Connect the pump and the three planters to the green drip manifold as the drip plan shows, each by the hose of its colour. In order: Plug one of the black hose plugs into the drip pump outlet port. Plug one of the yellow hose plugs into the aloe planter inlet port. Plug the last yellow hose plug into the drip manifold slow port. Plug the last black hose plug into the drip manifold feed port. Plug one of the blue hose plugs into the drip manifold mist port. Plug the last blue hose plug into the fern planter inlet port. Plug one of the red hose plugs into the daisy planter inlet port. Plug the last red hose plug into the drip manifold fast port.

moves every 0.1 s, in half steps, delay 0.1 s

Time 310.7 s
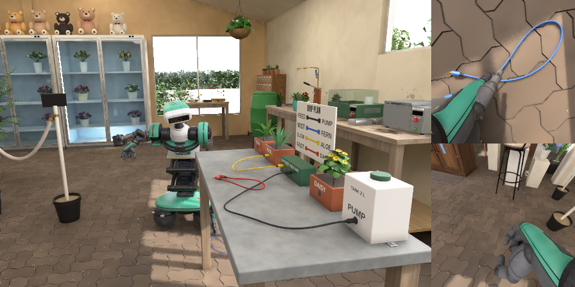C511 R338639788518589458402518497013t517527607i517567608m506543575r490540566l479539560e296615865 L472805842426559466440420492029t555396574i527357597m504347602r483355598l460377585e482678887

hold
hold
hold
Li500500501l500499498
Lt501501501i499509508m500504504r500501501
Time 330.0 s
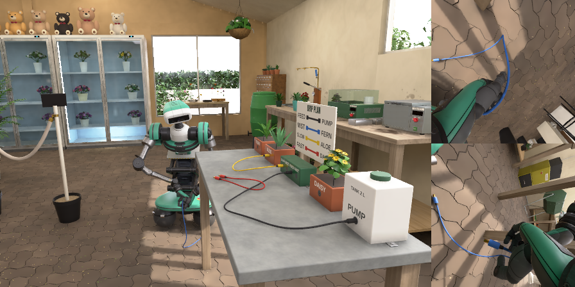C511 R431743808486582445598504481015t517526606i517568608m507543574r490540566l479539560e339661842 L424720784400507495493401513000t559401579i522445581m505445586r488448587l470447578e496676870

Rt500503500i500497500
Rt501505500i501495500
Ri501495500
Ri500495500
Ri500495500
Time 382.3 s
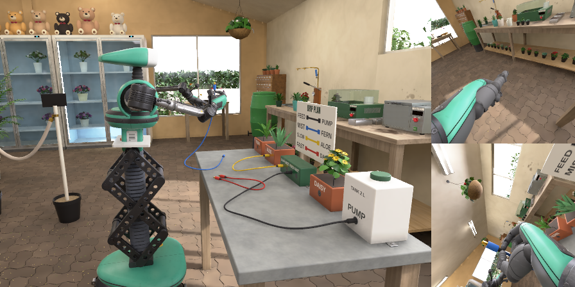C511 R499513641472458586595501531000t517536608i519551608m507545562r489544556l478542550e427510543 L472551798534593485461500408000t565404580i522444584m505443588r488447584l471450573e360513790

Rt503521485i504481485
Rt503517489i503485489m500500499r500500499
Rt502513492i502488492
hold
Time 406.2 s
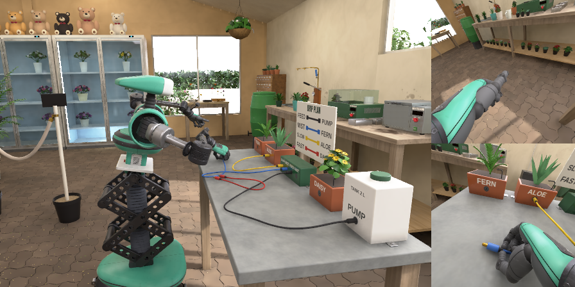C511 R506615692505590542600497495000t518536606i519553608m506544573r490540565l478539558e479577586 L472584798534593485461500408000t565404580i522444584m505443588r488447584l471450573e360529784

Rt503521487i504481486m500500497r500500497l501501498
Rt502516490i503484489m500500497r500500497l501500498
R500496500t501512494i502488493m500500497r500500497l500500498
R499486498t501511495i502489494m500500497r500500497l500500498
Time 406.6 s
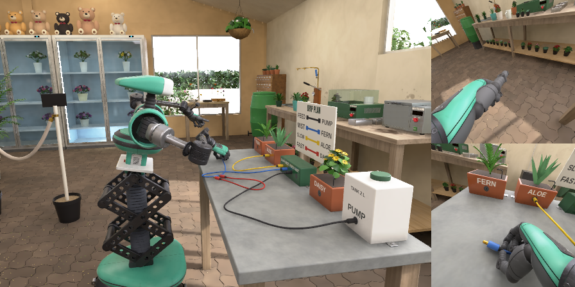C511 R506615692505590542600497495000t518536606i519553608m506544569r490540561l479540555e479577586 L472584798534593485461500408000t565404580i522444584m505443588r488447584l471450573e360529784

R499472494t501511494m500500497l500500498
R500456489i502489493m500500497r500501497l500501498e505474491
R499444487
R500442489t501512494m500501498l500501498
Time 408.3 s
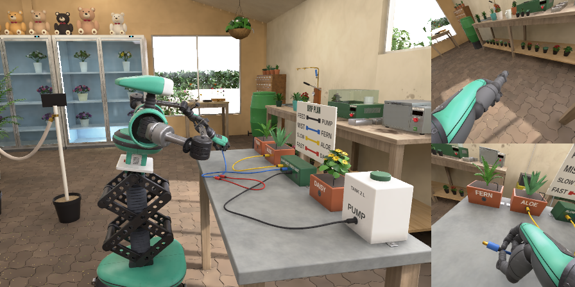C511 R506600689505590542600497495000t518536607i519553608m506545562r490543556l478542551e480570585 L472583798534593485461500408000t565404580i522444584m505443588r488447584l471450573e360529784

B512529491
B517541486
B520549484
B521550484
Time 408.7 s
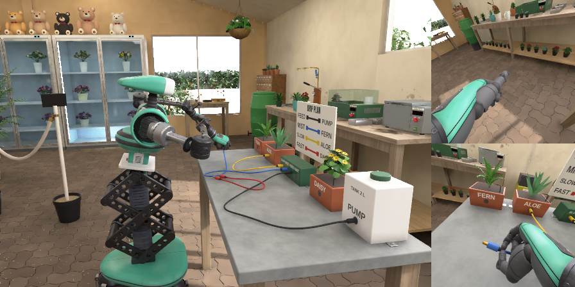C511 R509600699506590542600497492000t518536607i519553608m506545562r490543556l478542551e480570598 L478584809534593484458500409000t565404580i522444584m505443588r488447584l471450573e367529801

B519546485
B515536488
B509522492
hold
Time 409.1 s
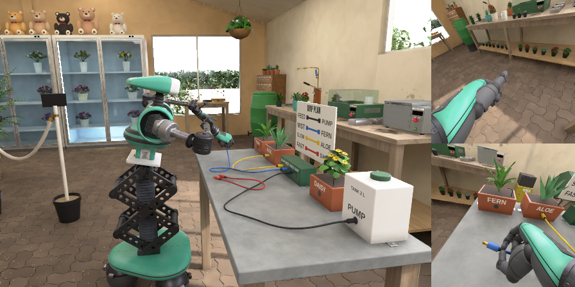C511 R515601714508591541599497488000t518536607i519553608m506545562r490543556l478542551e481570611 L488584826533593482455499411000t565404580i522444584m505443588r488447584l471450573e375529818

hold
hold
hold
hold
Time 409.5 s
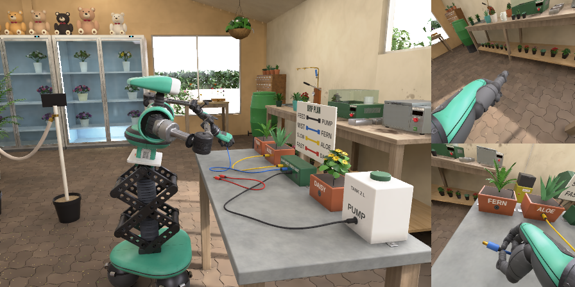C511 R514600713508590542599497488000t518536607i519553608m506545562r490543556l478542551e481570611 L488583824533593483454500411000t565404580i522444584m505443588r488447584l471450573e376529818

hold
hold
R499498498
hold
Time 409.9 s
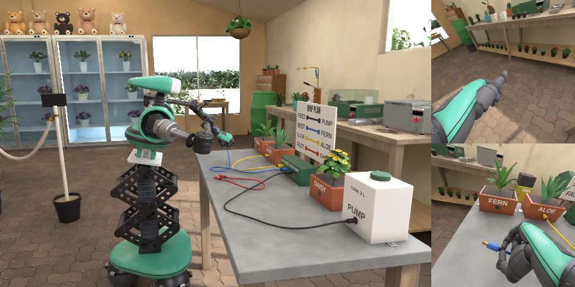C511 R515600713508590542599497488000t518536607i519553608m506545562r490543556l478542551e481570611 L488584825533593483454500411000t565404580i522444584m505443588r488447584l471450573e376529818

hold
hold
hold
hold
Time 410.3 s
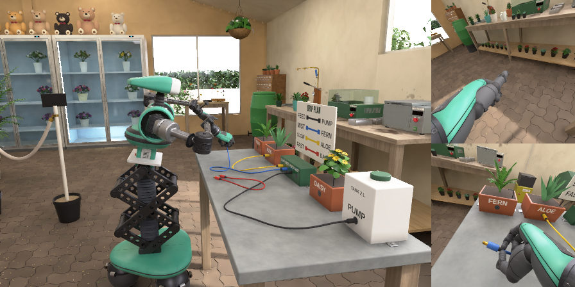C511 R515600713508590542599497488000t518536607i519553608m506545562r490543556l478542551e481570611 L488584825533593483454500411000t565404580i522444584m505443588r488447584l471450573e376529818

R506500504500510504500
R512500508501520508500
R519500514502530510500
R523500514503536512500
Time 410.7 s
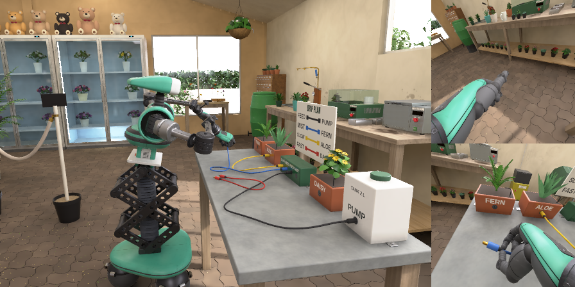C511 R518601715510591541596502472000t518536607i519553608m506545562r490543556l478542551e484571616 L488584825533593483454500411000t565404580i522444584m505443588r488447584l471450573e376529818

R524500516504538514500t502513493i503488492
R523500514504538515500t501512494i502489493
R523502514504538514500e515500550
R525504513506538513500e512500547
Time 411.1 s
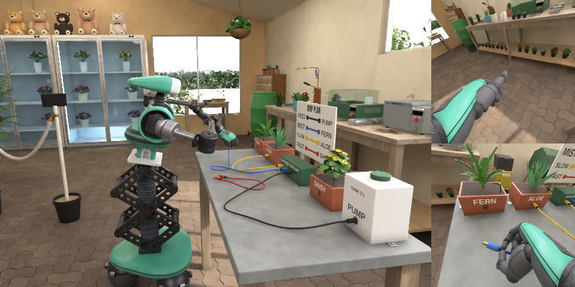C511 R522601718512590541586512450000t518536607i520553609m506545562r490543556l478542551e487572627 L488584825533593483454500411000t565404580i522444584m505443588r488447584l471450573e376529818

R525502513507538512500e509502546
R524504511507538512500
R524504511509538511500
R526506510509538511500
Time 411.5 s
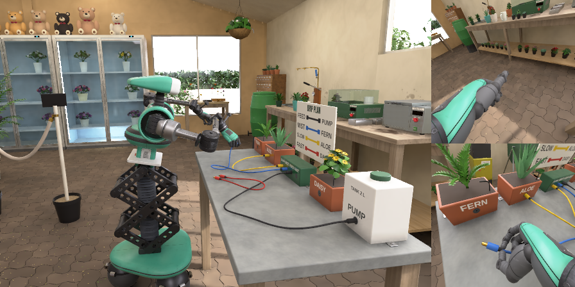C511 R528602721516589543565523428000t518536607i520553609m506545562r490543556l478542551e489573636 L488584825533593483454500411000t565404580i522444584m505443588r488447584l471450573e376529818

R525506509510538509500
R525506509510538509500
R525506509510538509500
R524506509512538508500e504490529
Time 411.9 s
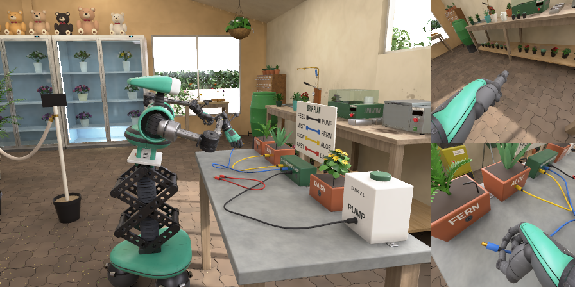C511 R533603722522587544545531416000t518536607i520553609m506545562r490543556l478542551e489575644 L488584825533593483454500411000t565404580i522444584m505443588r488447584l471450573e376529818

R523506508513538505500e508480523
R527508506513538505500t501513492i501487491e504488524
R531512506511534506500t501512493i501488492e499498529
R536512508511528504500
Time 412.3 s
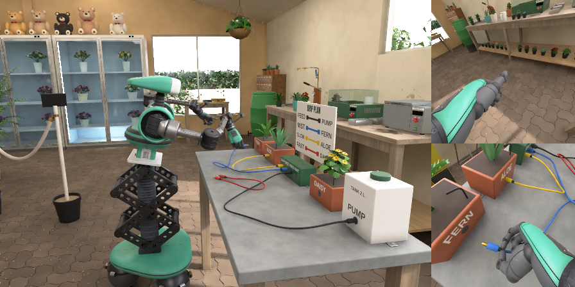C511 R539604724530584544520540410000t518536607i520553609m506545562r490543556l478542551e489573649 L488584825533593483454500411000t565404580i522444584m505443588r488447584l471450573e376529818

R536512508507518501500
R533512506
R520506502
hold
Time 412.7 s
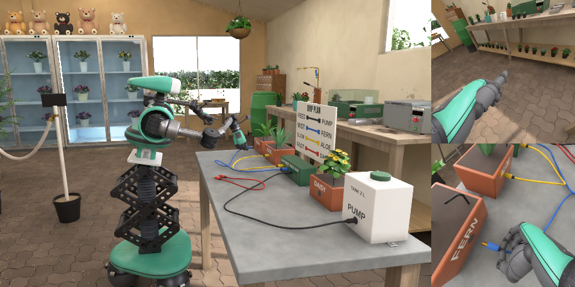C511 R546607725533583544513543410000t518536607i520553609m506545562r490543556l478542551e489572653 L488584825533593483454500411000t565404580i522444584m505443588r488447584l471450573e376529818

hold
R500500500
hold
R502500499
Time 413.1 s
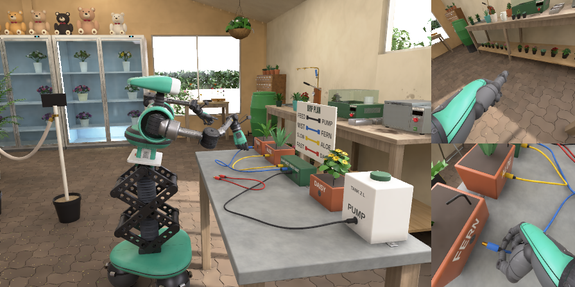C511 R546607725533583544513543410000t518536607i520553609m506545562r490543556l478542551e489572653 L488584825533593483454500411000t565404580i522444584m505443588r488447584l471450573e376529818

R508498503499504503500
R513496505497508508500
R516496506
R518498506
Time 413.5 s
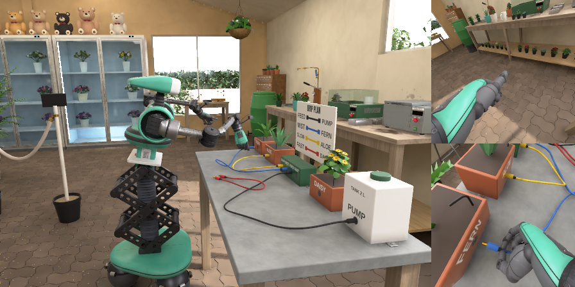C511 R549606726532585542508542409000t518536607i520553609m506545562r490543556l478542551e489570657 L488584825533593483454500411000t565404580i522444584m505443588r488447584l471450573e376529818

R516500502
R513498501
R512498502
R510498502
